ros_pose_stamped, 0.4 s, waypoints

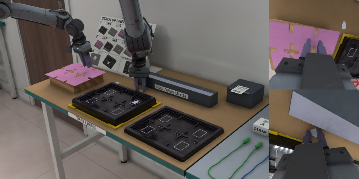R 354 9 12, 0 0 -100, 59 -81 0, 23. L 268 299 102, 21 0 -98, 0 -100 0, 24. Base. Camera -727 -1087 732, 62 66 -42, 70 -71 -7
right_pose: {position: {x: 0.3540, y: 0.0091, z: 0.0120}, orientation: {x: -0.950, y: -0.311, z: 0.000, w: 0.001}}
right_gripper: {position: 0.0225}
left_pose: {position: {x: 0.2677, y: 0.2993, z: 0.1023}, orientation: {x: 0.994, y: -0.001, z: 0.105, w: 0.001}}
left_gripper: {position: 0.0237}
base: {forward: 0.0000, left: 0.0000, turn_left: 0.000}

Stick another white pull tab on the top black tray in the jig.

right_pose: {position: {x: 0.3532, y: 0.0089, z: 0.0110}, orientation: {x: -0.972, y: -0.236, z: 0.000, w: 0.001}}
right_gripper: {position: 0.0224}
left_pose: {position: {x: 0.2676, y: 0.2995, z: 0.1023}, orientation: {x: 0.994, y: -0.001, z: 0.105, w: 0.001}}
